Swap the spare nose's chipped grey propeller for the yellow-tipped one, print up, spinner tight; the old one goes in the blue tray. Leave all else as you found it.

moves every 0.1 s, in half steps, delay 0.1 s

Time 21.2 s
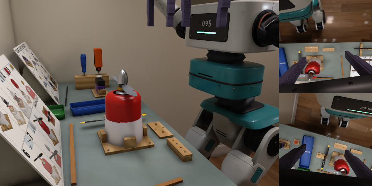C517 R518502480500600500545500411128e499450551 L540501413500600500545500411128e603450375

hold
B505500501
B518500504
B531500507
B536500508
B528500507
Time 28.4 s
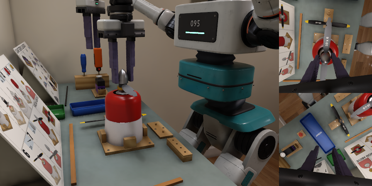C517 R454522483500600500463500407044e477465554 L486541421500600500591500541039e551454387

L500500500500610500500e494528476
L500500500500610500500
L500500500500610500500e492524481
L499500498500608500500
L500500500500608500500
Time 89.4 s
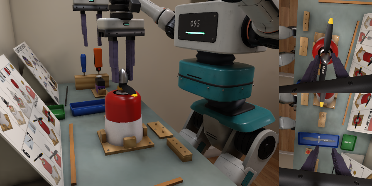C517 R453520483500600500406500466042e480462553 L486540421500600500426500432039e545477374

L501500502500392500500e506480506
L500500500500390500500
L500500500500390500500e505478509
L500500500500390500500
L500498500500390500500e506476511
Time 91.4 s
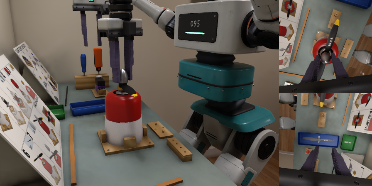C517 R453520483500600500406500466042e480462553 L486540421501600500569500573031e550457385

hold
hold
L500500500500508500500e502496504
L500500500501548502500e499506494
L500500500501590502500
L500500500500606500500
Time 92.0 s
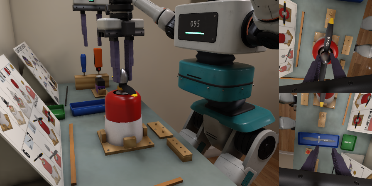C517 R453520483500600500406500466042e480462553 L486540421500600500585500553031e550457384

L500500500500608500500e493524483
L500500500500610500500
L500500500500610500500
L500500500502610499500e495524487
L500500500502610499500
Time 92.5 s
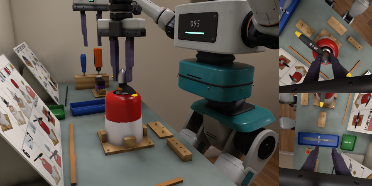C517 R453520483500600500406500466042e480462553 L486540421500600500589500454031e548465379

L500500500500610500500
L500500500500610500500e494520489
L500500500502610499500
L500500500500610500500e495520491
L500500500500608500500
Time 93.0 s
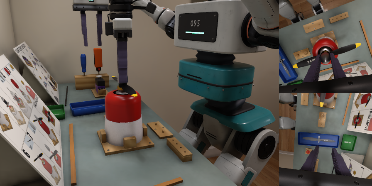C517 R453520483500600500406500466042e480461553 L486540421500600500505500400031e547471376

L500500500502608499500e496520493
L500500500500610500500
L499500498500610500500e497516495
L499500498502610499500
L499500498500610500500
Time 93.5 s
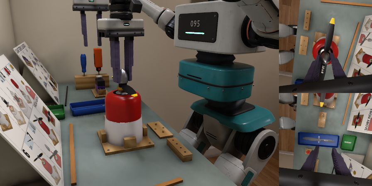C517 R453520483500600500406500466042e480462553 L486540421500600500416500445031e545476375

L499500498500610500500e496514497
L499500498500610500500
L499500498500610500500
L499500498500610500500e496512497
L499500498500610500500
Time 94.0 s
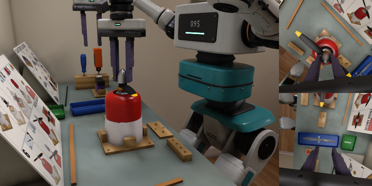C517 R453520483500600500406500465042e480461553 L486540421500600500416500554031e544482373

L499500498500610500500
L499500498500610500500e497512499
L499500498500610500500
L499500498500610500500
L499500498500602500500e499508498
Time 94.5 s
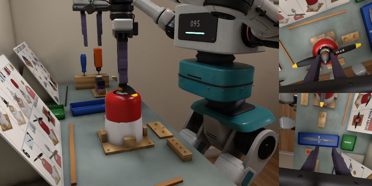C517 R453520483500600500406500466042e480462553 L487541421500600500505500600031e543486373

L499500498500564500500
hold
hold
hold
L499500498500500500510
L499500498500500500508
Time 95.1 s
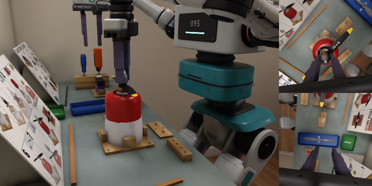C517 R453520483500600500406500466042e480461553 L487541421500600500533500594031e543487373

hold
hold
hold
hold
L501500502500474500500
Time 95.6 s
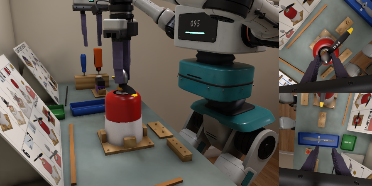C517 R453520483500600500406500466042e480461553 L486541421500600500533500594039e543487373

L501500502500430500500
L500500500500400500500e502484504
L500500500500392500500
L500500500500390500500
L500500500500390500500e502484504
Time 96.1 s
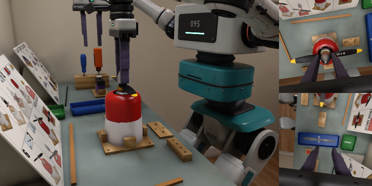C517 R453520483500600500406500466042e480462553 L486541421500600500459500591039e544484373

L500500500500390500500
L500500500500390500500
L500500500500390500500e502486504
L500500500500390500500
L500498500500390500500e503482505
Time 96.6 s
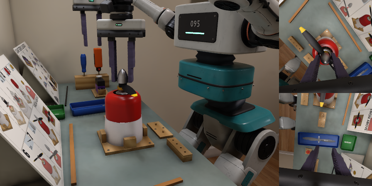C517 R453520483500600500406500466042e480462553 L486541421500600500400500509039e544481373

L500500500500390500500
L500500500500390500500e503482505
L500500500500392500500
L500500500500392500500e504480507
L501500502500390500500
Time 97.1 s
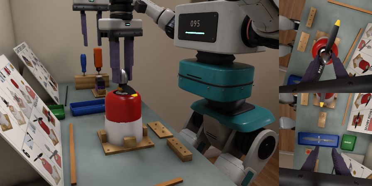C517 R453520483500600500406500466042e480461553 L486541421500600500441500419039e546476374

L500500500500390500500e506480506
L500500500502390499500
L500500500500390500500e505478509
L500500500500390500500
L500498500500390500500e507476510
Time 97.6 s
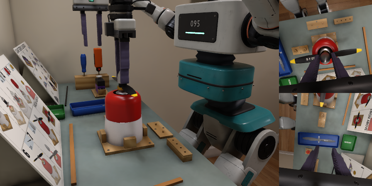C517 R453520483500600500406500466042e480462553 L486541421500600499541499409039e547470377

L500500500500390500500
L501500502500390500500e507476512
L501500502500392500500
L500500500500392500500e508474514
L499500498500390500500
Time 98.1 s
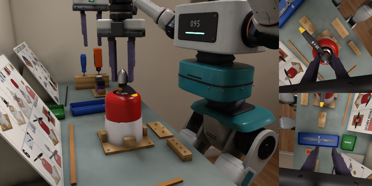C517 R453520483500600500406500466042e480462553 L486541421500600500600500500039e549463381

L500500500500390500500
L501500502500390500500e509472520
L500500500500416500500
L500498500498460501500
hold
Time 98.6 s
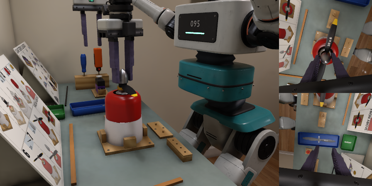C517 R453520483500600500406500466042e480462553 L486541421500600500570500571039e550457385

L500500500
L500500500501500502461
hold
hold
hold
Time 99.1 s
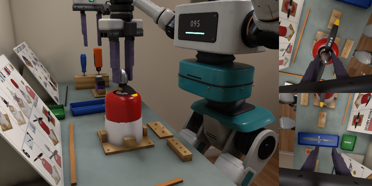C517 R453520483500600500406500466042e480462553 L486541421500600500569500573039e551457385

hold
hold
L500500500500526500500
L500500500500570500500
L500500500500600500500e491524484
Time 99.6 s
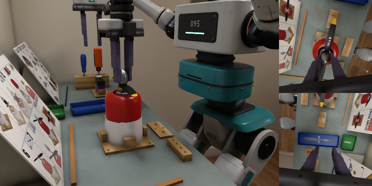C517 R453520483500600500406500466042e480462553 L486541421499600500585500553030e550459383

L500500500499608498500
L500500500499610498500
L500500500502610499500e492524486
L500500500502610499500
L500500500500610500500
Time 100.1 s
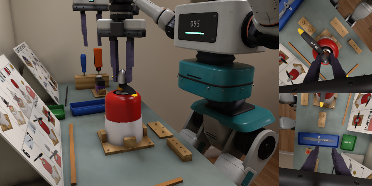C517 R453520483500600500406500466042e480462553 L486541421500600500589500454030e548466378

L500500500500610500500e493522490
L500500500500610500500
L500500500500610500500
L500500500500610500500e494520494
L500500500500608500500
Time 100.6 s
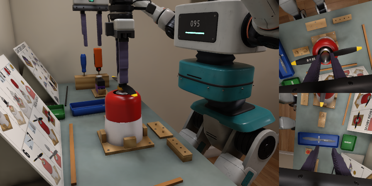C517 R453520483500600500406500466042e480462553 L486541421500600500515500401030e547472376

L500500500500610500500
L500500500500610500500e496518493
L499500498500610500500
L499500498500610500500e495516496
L499500498500610500500
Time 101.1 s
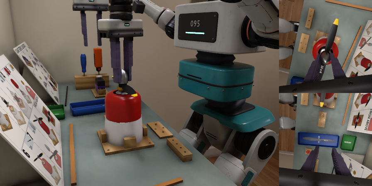C517 R453520483500600500406500465042e480461553 L486541421500600500422500437030e545477374

L499500498500610500500e496514497
L499500498500610500500
L499500498500610500500
L499500498500610500500e496514497
L499500498500610500500
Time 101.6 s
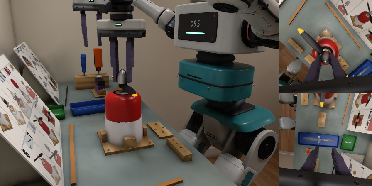C517 R453520483500600500406500466042e480462553 L486541421500600500407500536030e544482373

L499500498500610500500e497510499
L499500498500608500500
L499500498500608500500
L499500498500610500500e497510499
L499500498500610500500
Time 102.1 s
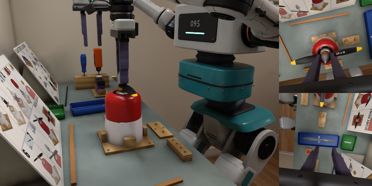C517 R453520483500600500406500466042e480462553 L487541421500600500483500599030e543485373

L499500498500586500500
L499500498500542500500
hold
hold
L499500498500498500510
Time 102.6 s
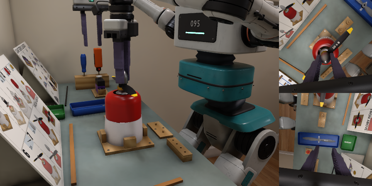C517 R453520483500600500406500466042e480462553 L487541421500600500533500594030e543487373

L499500498500498500509
hold
hold
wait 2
L501500502500492500500
L501500502500458500500e501490502
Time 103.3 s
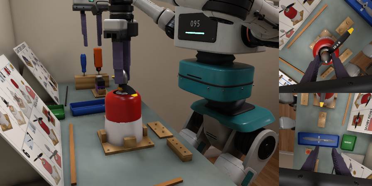C517 R453520483500600500406500466042e480462553 L486541421500600500532500595039e543487373

L500500500500422500500
L498500501500404500500
L498500501500400500500e504488500
L500500500500400500500
L502500499500402500500
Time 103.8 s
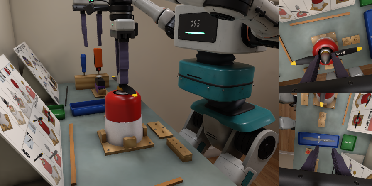C517 R453520483500600500406500466042e480461553 L486541421500600500465500594039e543485373

L500500500500402500500e505484502
L500500500500400500500
L500500500500400500500
L500500500500400500500e504484503
L500500500500402500500
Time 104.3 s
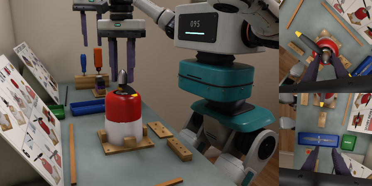C517 R453520483500600500406500466042e480462553 L486541421500600500404500526039e544482373

L501498502500402500500
L500500500500400500500e503482505
L500500500500400500500
L500500500500402500500
L500500500500402500500e503484505
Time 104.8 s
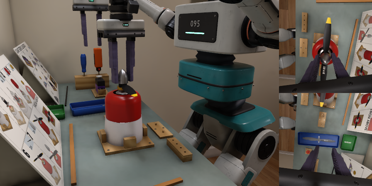C517 R453520483500600500406500466042e480462553 L486541421500600500422500437039e545477374

L500500500500400500500
L500500500500400500500
L500500500502402499500e504480507
L500500500500408500500
L500498500500442500500
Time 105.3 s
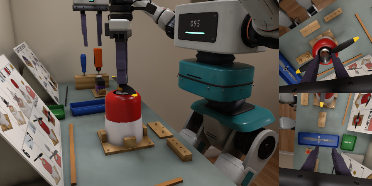C517 R453520483500600500406500466042e480461553 L486541421500600500505500400039e546472376

hold
hold
L500502500500500500461
hold
hold
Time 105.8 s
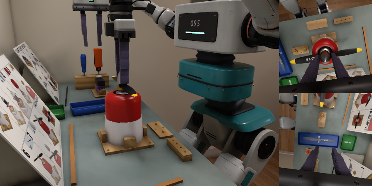C517 R453520483500600500406500466042e479461553 L486541421500600500531500405039e547471376

hold
hold
hold
L500500500500506500500
L500500500500534500500
